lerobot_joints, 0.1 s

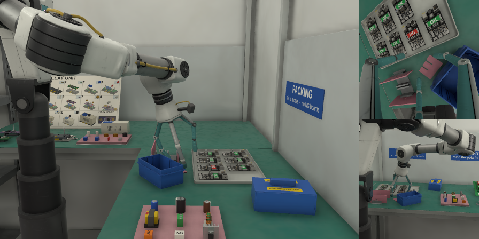R joints 64 45 -84 104 -120 64 26, 519 -80 843, 28 20 -94, -77 -54 -34, 91, tips 0 -52 200, 45 26 200, -45 26 199. Torso joints 428. Camera 522 -1037 1162, -1 98 -20, 100 1 0
{"j1.pos": 63.9, "j2.pos": 45.2, "j3.pos": -83.8, "j4.pos": 103.8, "j5.pos": -120.1, "j6.pos": 63.9, "j7.pos": 26.4, "grip.pos": 52, "thumb_x.pos": 0.0, "thumb_y.pos": -51.9, "thumb_z.pos": 199.7, "index_x.pos": 45.1, "index_y.pos": 25.8, "index_z.pos": 199.6, "middle_x.pos": -45.2, "middle_y.pos": 25.8, "middle_z.pos": 199.5, "t1.pos": 427.7}

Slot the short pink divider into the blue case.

{"j1.pos": 63.5, "j2.pos": 44.8, "j3.pos": -84.0, "j4.pos": 103.2, "j5.pos": -120.4, "j6.pos": 63.4, "j7.pos": 26.4, "grip.pos": 52, "thumb_x.pos": 0.0, "thumb_y.pos": -51.5, "thumb_z.pos": 199.7, "index_x.pos": 44.4, "index_y.pos": 25.5, "index_z.pos": 199.6, "middle_x.pos": -44.5, "middle_y.pos": 25.5, "middle_z.pos": 199.6, "t1.pos": 427.7}
